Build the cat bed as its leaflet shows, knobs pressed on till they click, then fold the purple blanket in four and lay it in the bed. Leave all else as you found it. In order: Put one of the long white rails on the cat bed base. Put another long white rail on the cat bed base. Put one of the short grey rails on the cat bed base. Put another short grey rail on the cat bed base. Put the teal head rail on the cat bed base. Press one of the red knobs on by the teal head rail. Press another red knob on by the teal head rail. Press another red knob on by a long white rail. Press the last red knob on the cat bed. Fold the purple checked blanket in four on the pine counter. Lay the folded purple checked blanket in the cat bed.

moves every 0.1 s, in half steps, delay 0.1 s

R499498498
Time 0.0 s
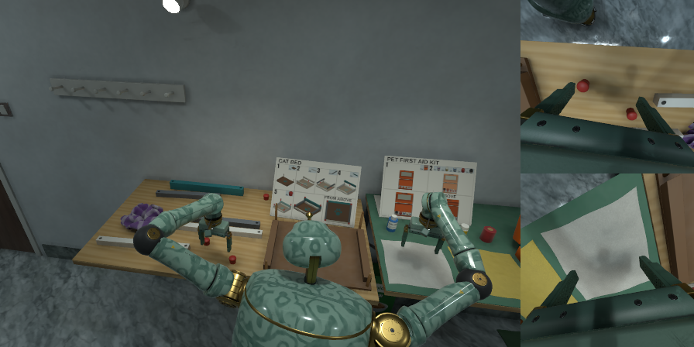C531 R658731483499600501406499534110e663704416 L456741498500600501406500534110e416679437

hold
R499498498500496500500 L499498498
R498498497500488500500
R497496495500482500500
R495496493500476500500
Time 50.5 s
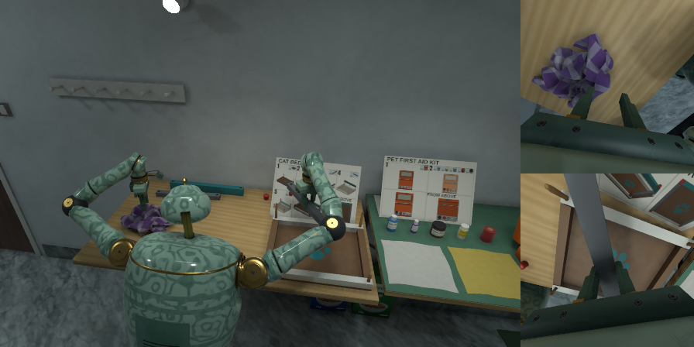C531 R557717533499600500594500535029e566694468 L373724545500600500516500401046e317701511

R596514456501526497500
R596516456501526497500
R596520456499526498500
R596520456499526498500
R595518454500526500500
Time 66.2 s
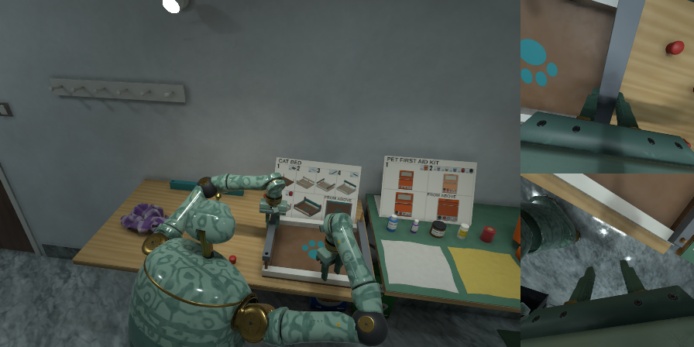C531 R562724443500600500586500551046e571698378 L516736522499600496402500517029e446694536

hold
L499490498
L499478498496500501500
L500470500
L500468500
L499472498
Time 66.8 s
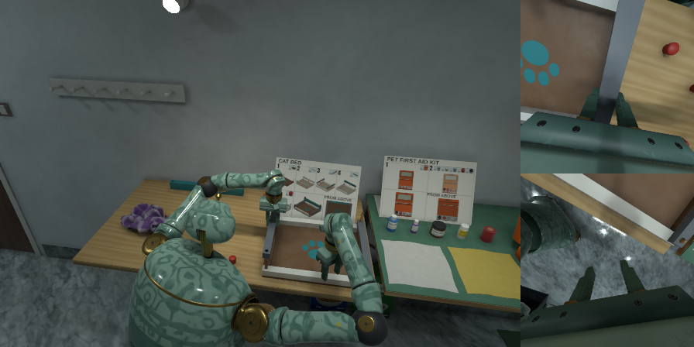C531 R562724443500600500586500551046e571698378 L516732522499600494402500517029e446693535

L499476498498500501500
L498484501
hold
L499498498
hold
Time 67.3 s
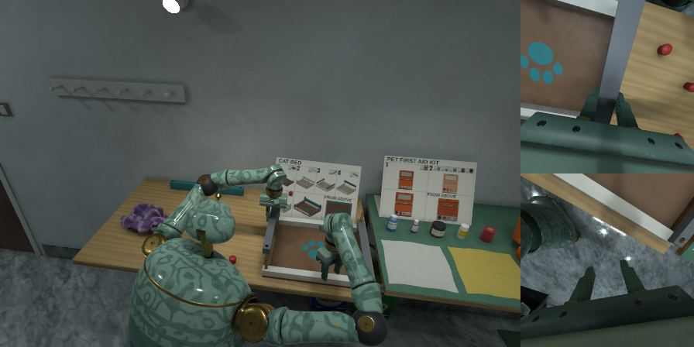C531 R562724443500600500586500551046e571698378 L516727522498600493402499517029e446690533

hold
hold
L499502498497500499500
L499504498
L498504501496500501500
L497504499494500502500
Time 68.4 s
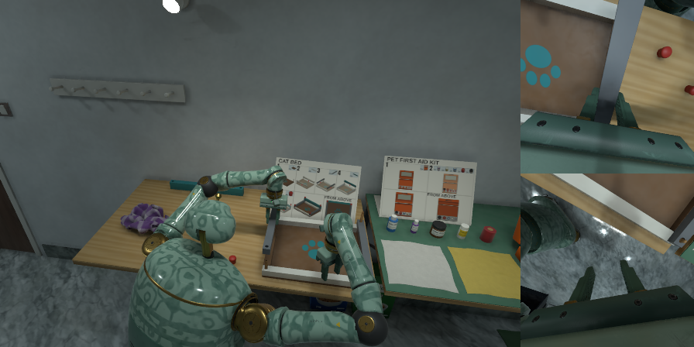C531 R562724443500600500586500551046e571698378 L516731522497599488402500518029e446692534

L499514498
L499516498
L499518498
hold
hold
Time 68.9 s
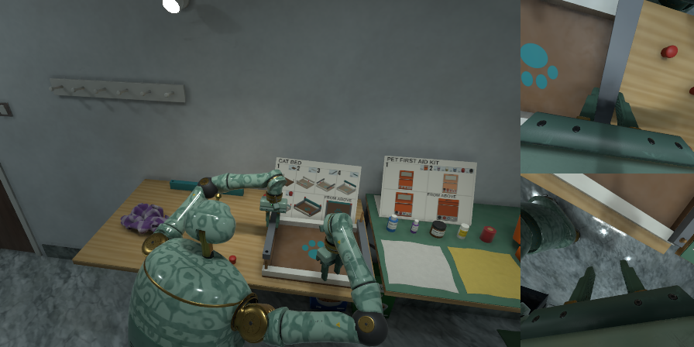C531 R562724443500600500586500551046e571698378 L516735522498599488402500517030e446695536

hold
L497490499
L499478498
L499470498
L499468498
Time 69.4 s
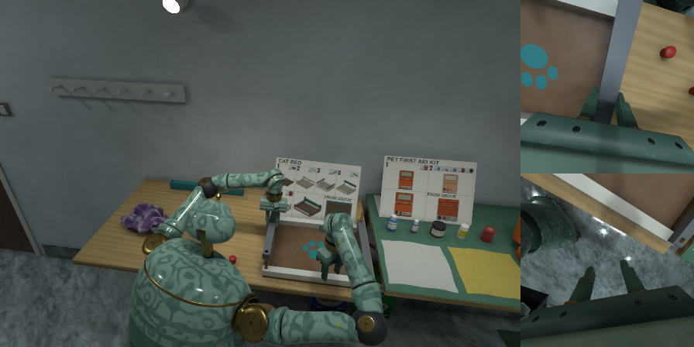C531 R562724443500600500586500551046e571698378 L516733522497599486402500517029e446694536

L499470498
L499474498
L500484500
hold
hold
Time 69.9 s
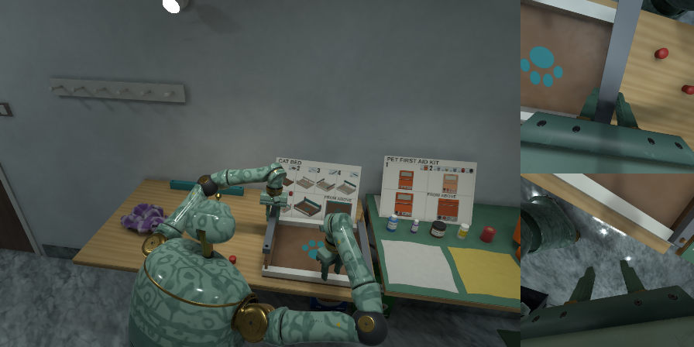C531 R562724443500600500586500551046e571698378 L516727522497599487402500518029e447690533

hold
hold
L496504498498500501500
L497510495498498501500
L497512495
L497512495497500499500
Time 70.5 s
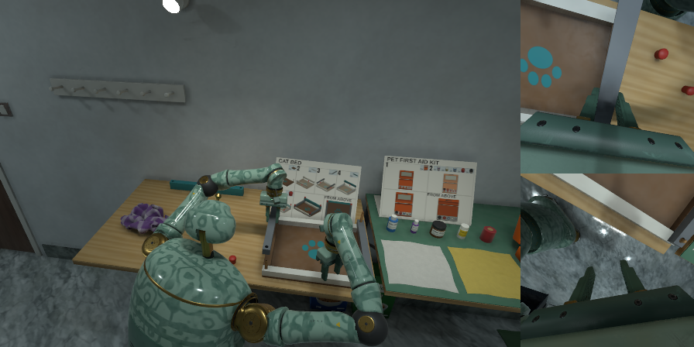C531 R562724443500600500586500551046e571698378 L515728522497599486401499517029e447691534

L498512497
L499514498
L499516498
L498516497
L498514497
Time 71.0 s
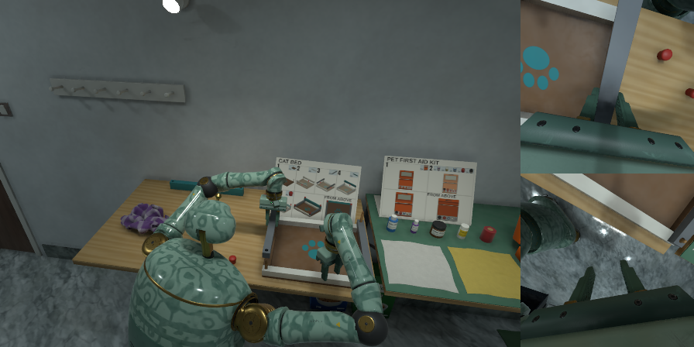C531 R562724443500600500586500551046e571698378 L515733521497599485401500517029e446694536

L498512497
L498508497
hold
hold
hold
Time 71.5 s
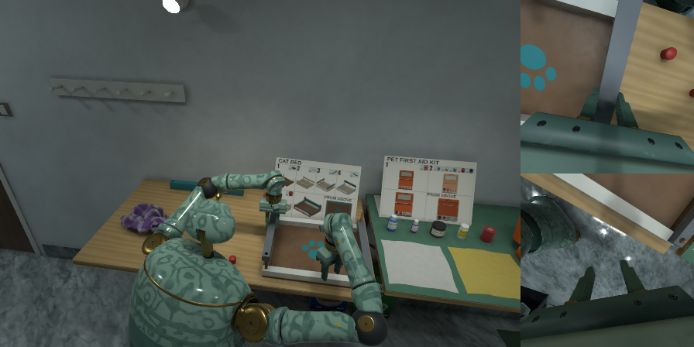C531 R562724443500600500586500551046e571698378 L515736521497599486401500517029e446695537

L499488496
L499476496
L498470497
L499468498500498500500
L499468498
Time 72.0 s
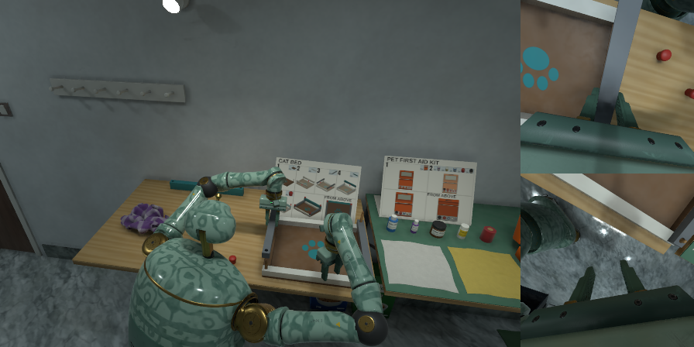C531 R562724443500600500586500551046e571698378 L515731521497599484401500517029e446694535

L500474500
L500484500
hold
hold
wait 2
L497500499497500499500
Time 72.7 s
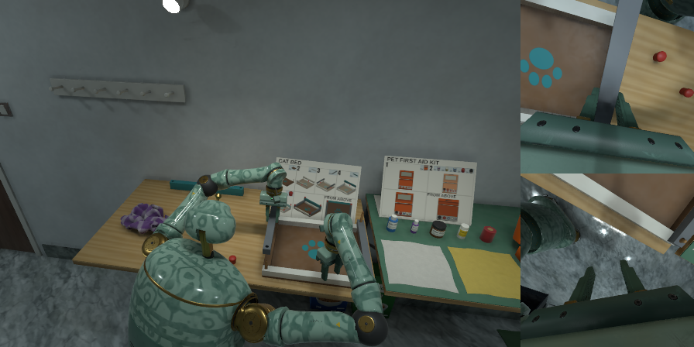C531 R562724443500600500586500551046e571698378 L515727521497599484401500516029e446690533

L498504501496500501500
L499504503496502501500
L498504501496502501500
L498508501496500501500
L498510501
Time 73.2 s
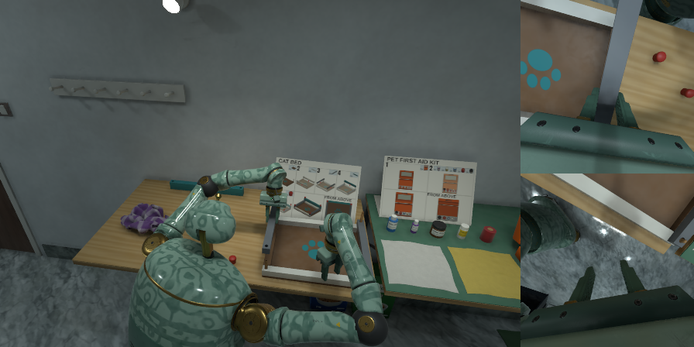C531 R562724443500600500586500551046e571698378 L515729522496598480401500517029e447692534

L499512498
L499512498
hold
hold
hold
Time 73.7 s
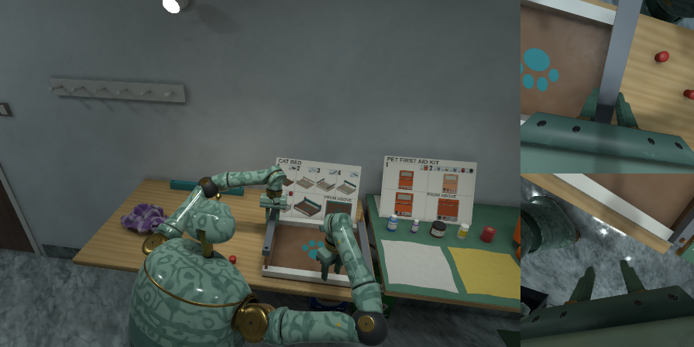C531 R562724443500600500586500551046e571698378 L515732522496598480401500517029e446694535

L499504498
L499510498e502514506
L499512498
L499510498
L497504499
hold
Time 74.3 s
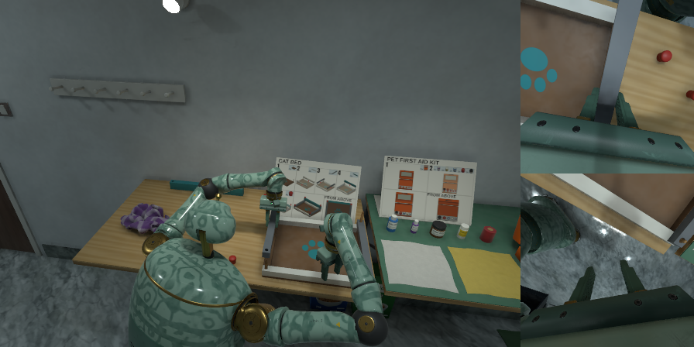C531 R562724443500600500586500551046e571698378 L515734522496598480401500517029e446696537

L499498498
hold
L499500498
L499514498
L499530498
L499534498
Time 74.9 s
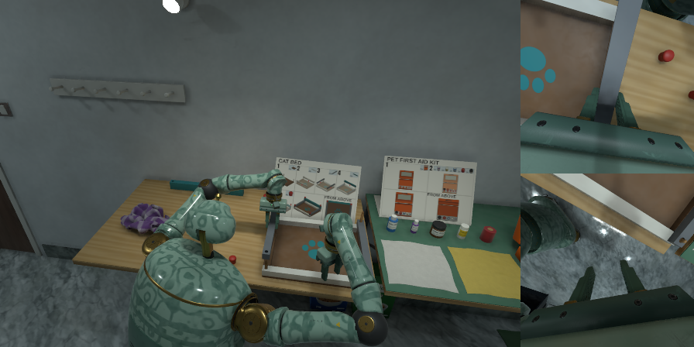C531 R562724443500600500586500551046e571698378 L515737522496598480401500517029e446698537

L497530499
L497524499
L499522498
L499528498
L499532498
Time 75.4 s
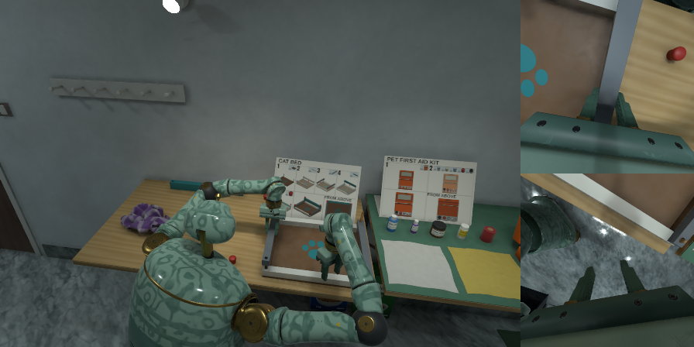C531 R562724443500600500586500551046e571698378 L515746522496598480401500517029e446703539

L499528498
L499518498
hold
L499500498
hold
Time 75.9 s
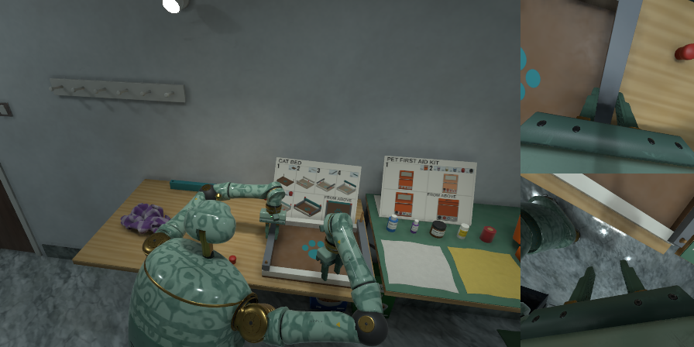C531 R562724443500600500586500551046e571698378 L515751522496598480401500517029e446707541

hold
L499498498500500500517
hold
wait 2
L497496499500500500514
L492482506500498500500
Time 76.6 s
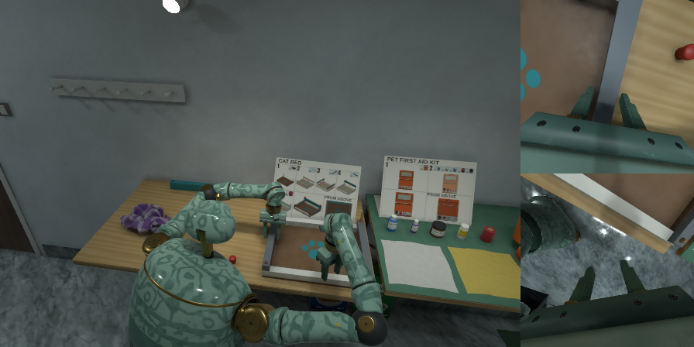C531 R562724443500600500586500551046e571698378 L515751522496598480401500517046e446707541

L485468517502494499500
L468464541505482497500
L449470564508474497500
L437480577508470497500
L434490581509468496500
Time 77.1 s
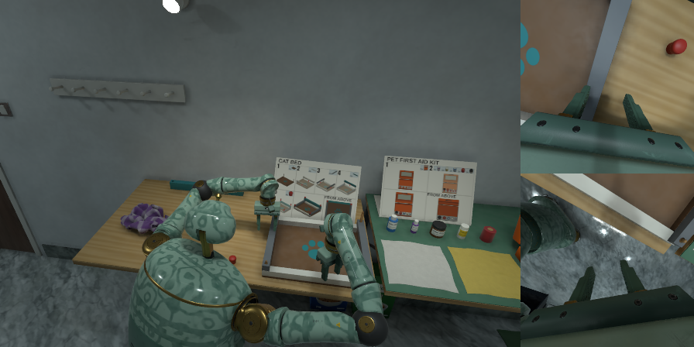C531 R562724443500600500586500551046e571698378 L508744531500599483400501504060e437703544

L434496581509466496500
L436498580509466496500
L436500583509468496500
L434502581509468496500e435516511
L434502581511466498500
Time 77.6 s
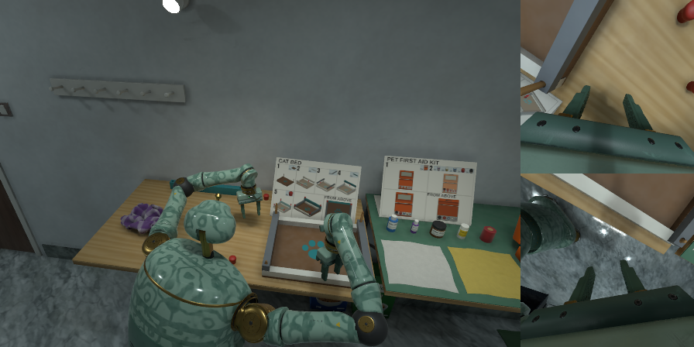C531 R562724443500600500586500551046e571698378 L491743554509599493404507473060e415704550

L436502583511466498500
L434502581509468496500
L433500582509468496500
L433500582511466498500
L436500583512468497500
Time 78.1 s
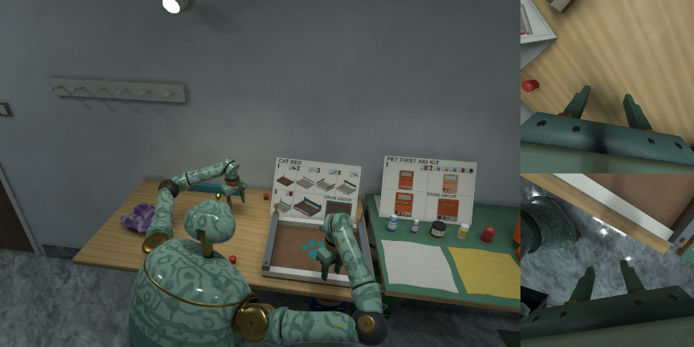C531 R562724443500600500586500551046e571698378 L472744578514599505418514445060e399707551

L436500583511468495500
L433502582509468496500
L433502582509466496500
L433500582511466498500
L433500582512468497500
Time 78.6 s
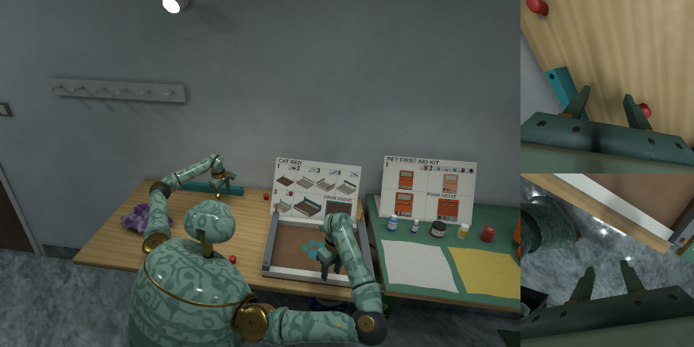C531 R562724443500600500586500551046e571698378 L454745601514597518440523423060e389709550

L434500584511468495500
L434500584509466496500
L434500581511466498500
L438500576511470498500
L445500569509474496500
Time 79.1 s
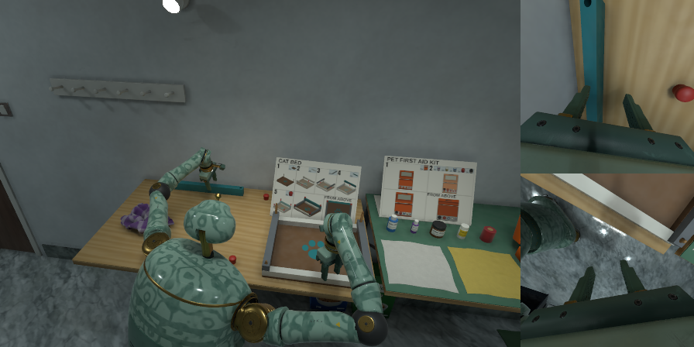C531 R562724443500600500586500551046e571698378 L435745625510595530468532411060e390711550

L459498553508480497500
L473498535506486498500
L487498516
L498498504503498501500
hold
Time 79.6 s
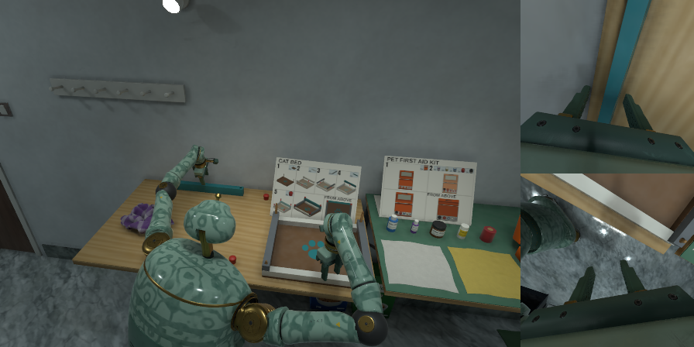C531 R562724443500600500586500551046e571698378 L425745637507593536484537408060e396711551

hold
hold
hold
L502498499
hold
hold
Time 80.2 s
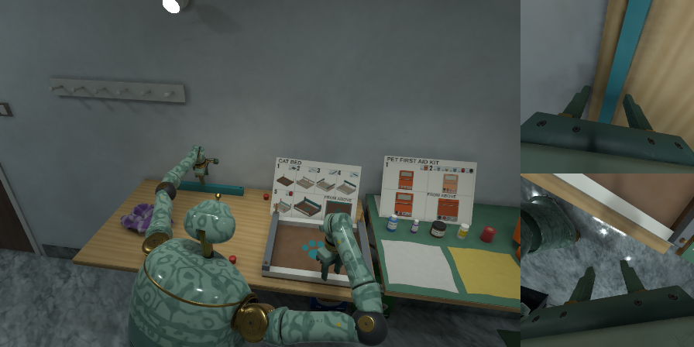C531 R562724443500600500586500551046e571698378 L425745637507593537484537409060e396711551

hold
L500516500
L499536498
L499550498
L499556498
L499548498
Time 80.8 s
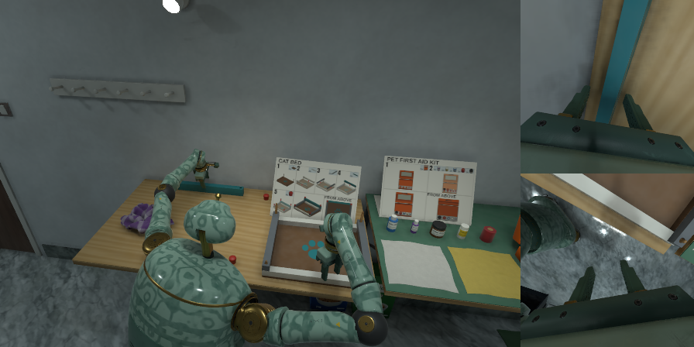C531 R562724443500600500586500551046e571698378 L425753637506593537484537409060e394714552

L499534498
L499518498
hold
hold
L500498500500500500460
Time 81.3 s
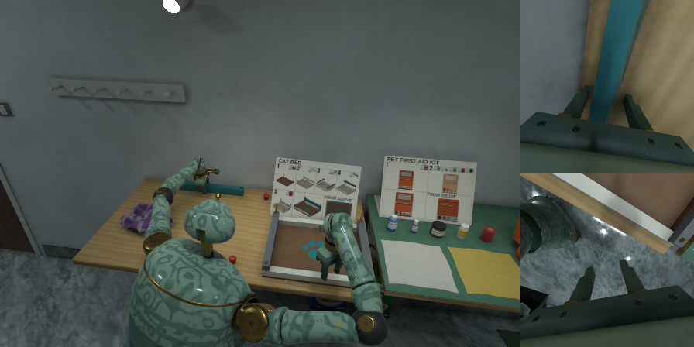C531 R562724443500600500586500551046e571698378 L425761637507593537484537409060e392718552

L500498500500500500460
L499498498500500500460
L500500500500500500490
L500500500500500500490
L500500500500500500490
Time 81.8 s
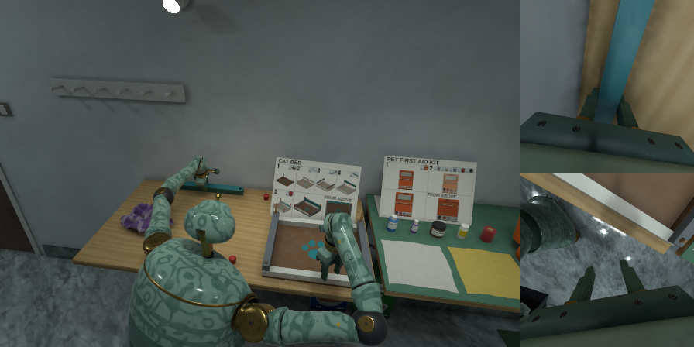C531 R562724443500600500586500551046e571698378 L425761637506593536484537408030e392718552

hold
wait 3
L499480498
L501458497
L513432487500500500500
L526420470496500501500
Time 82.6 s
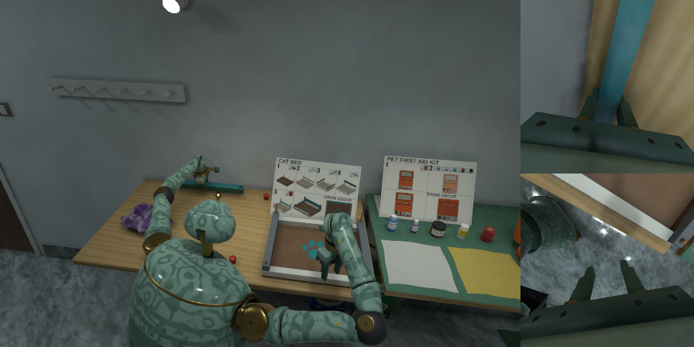C531 R562724443500600500586500551046e571698378 L426757637506593536484537408030e393716552

L543428449493500500500
L555442435489500502500
L561448429488500503500
L561450427487500502500
L561450427488500501500
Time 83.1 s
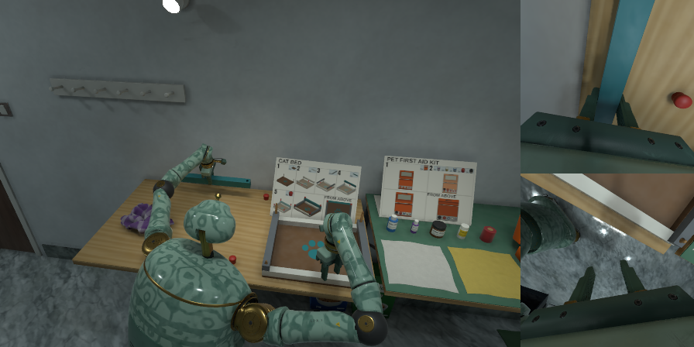C531 R562724443500600500586500551046e571698378 L437740624504595530484530406030e394707550

L561450427488500501500
L564450427487500502500
L562450428487500502500
L557452432488500501500
L550458439491500501500
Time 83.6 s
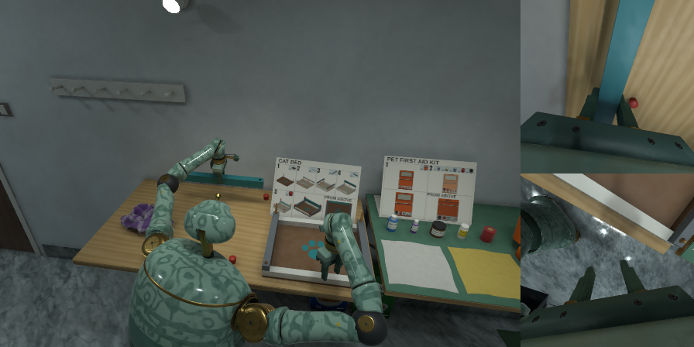C531 R562724443500600500586500551046e571698378 L454727604503598519484519403030e402698549

L537468455494500502500
L526476470496500501500
L511486485
hold
hold
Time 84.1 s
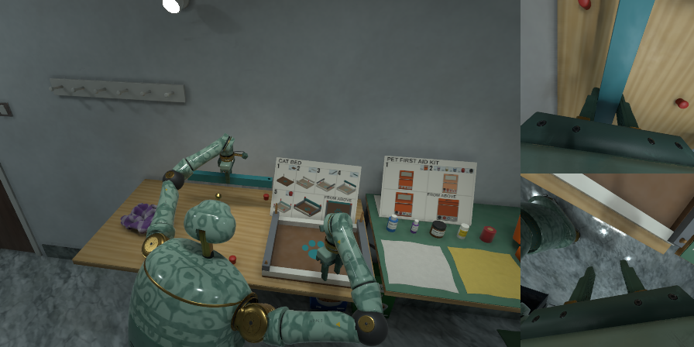C531 R562724443500600500586500551046e571698378 L463720593502599513484513402030e408692546

hold
hold
B501498500
B503495500
B504493500
B506490500
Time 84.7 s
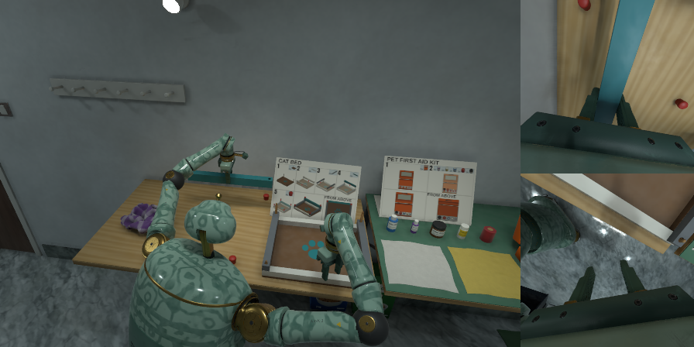C531 R563724443500600500586500551046e572698377 L464720593502599513484513402030e409692546

B508486500
B509483500
B511481500
B513478500
B514476500
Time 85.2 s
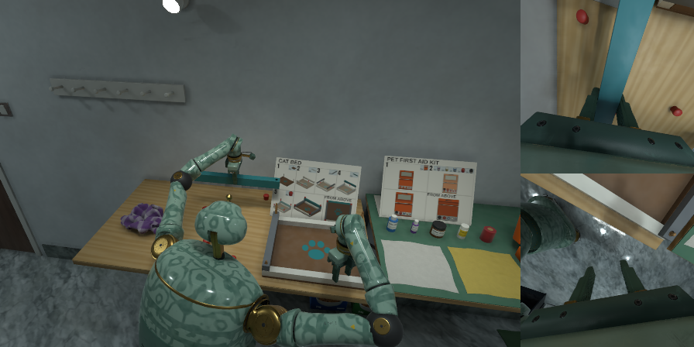C531 R572724441500600500586500551046e582698376 L474720591502599513484513402030e418692545

B515474500
B516472500
B517470500
B518469500
B518468500
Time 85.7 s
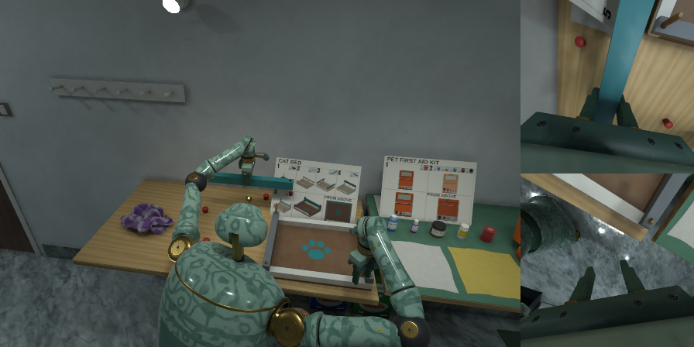C531 R589724439500600500586500551046e599698373 L491720589502599513484513402030e435692542

B518468500
B519468500
B519467500
B519467500
B518468499
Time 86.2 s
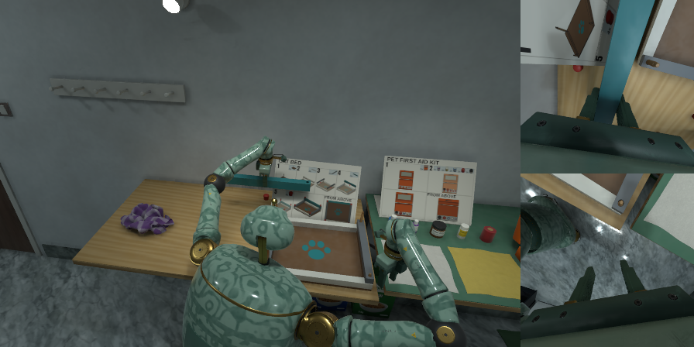C531 R610724435500600500586500551046e619698370 L511720586502599513484513402030e456692539

B518469500
B518470500
B516471500
B515473500
B515475500
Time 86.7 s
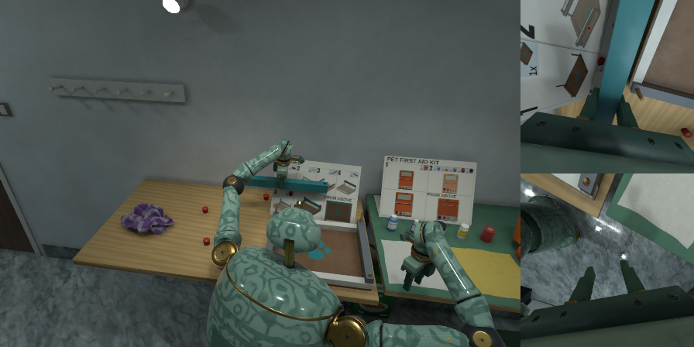C531 R630724432500600500586500551046e639698366 L531720582502599513484513402030e475692535

B513477500
L499498498 B511480500
B510482500
B509485500
B507488500
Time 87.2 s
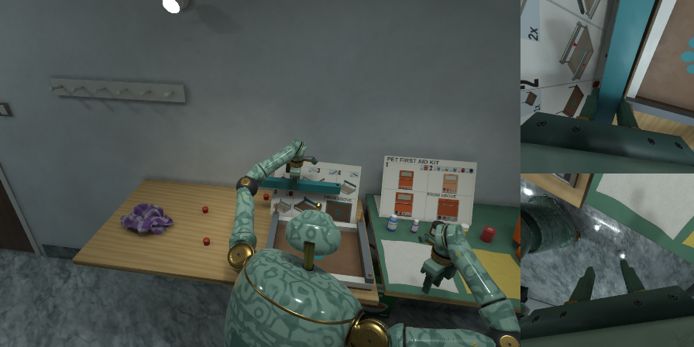C531 R643724429500600500586500551046e652698364 L545720580502599513484513402030e489692533

B505491500
B503494500
hold
hold
hold
